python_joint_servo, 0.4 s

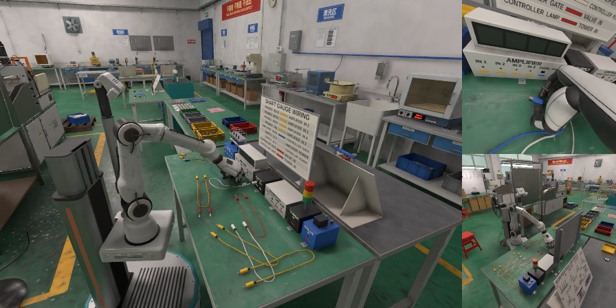R joints -35 -2 123 -40 29 66, 531 305 820, 3 29 -96, 99 -13 -1, 9, tips 24 45 154, 25 89 157, 9 62 105, -14 57 94, -30 55 84. Torso joints 295. Base. Camera 469 -904 1554, 4 91 -42, 100 -4 0
arm.servo_j([-0.605, -0.039, 2.144, -0.700, 0.504, 1.154])
arm.gripper.move(0.009)
arm.move_thumb(0.024, 0.045, 0.154)
arm.move_index(0.025, 0.089, 0.157)
arm.move_middle(0.009, 0.062, 0.105)
arm.move_ring(-0.014, 0.057, 0.094)
arm.move_little(-0.030, 0.055, 0.084)
torso.move(0.295)
base.move(0.000, 0.000, 0.000)

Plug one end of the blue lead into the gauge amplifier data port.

arm.servo_j([-0.605, -0.037, 2.149, -0.708, 0.497, 1.168])
arm.gripper.move(0.008)
arm.move_index(0.024, 0.088, 0.157)
arm.move_ring(-0.014, 0.057, 0.095)
